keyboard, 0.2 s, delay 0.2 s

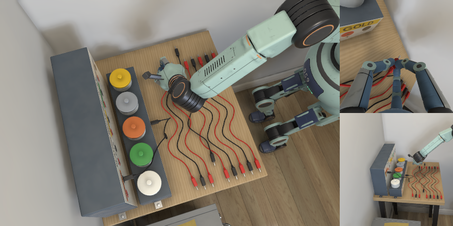R -41 945 504, -31 63 71, 67 -39 63, 5, tips 0 -12 145, 4 2 142, -11 8 146. Camera 1026, -2 94 33, 100 2 0

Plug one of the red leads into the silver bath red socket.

> d11 r10 s15 q12 x5 thumb 0 2 -1 index -1 -1 -1 middle 3 -1 -2
